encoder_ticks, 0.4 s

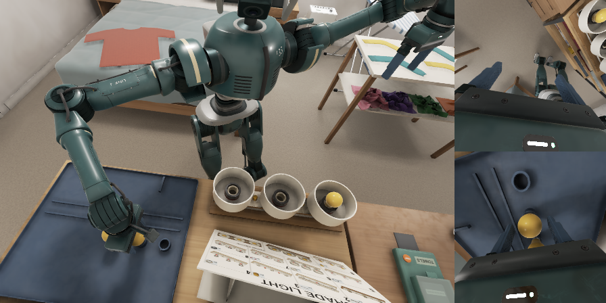R joints 68 90 -79 98 -91 79 -48, 364 -519 70, 0 0 -100, 83 -55 0, 68. L joints 149 62 -112 101 -57 115 -139, 351 332 401, 0 0 -100, 0 -100 0, 110. Torso joints 433. Base. Camera 609 -397 736, -50 31 -81, 45 89 7
2823,3071,1150,3159,1007,2951,1496,68,3748,2757,770,3201,1399,3357,469,110,433,0,0,2048

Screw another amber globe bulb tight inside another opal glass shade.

2817,3068,1147,3157,1005,2942,1497,43,3748,2757,770,3201,1399,3357,469,110,433,0,0,2048
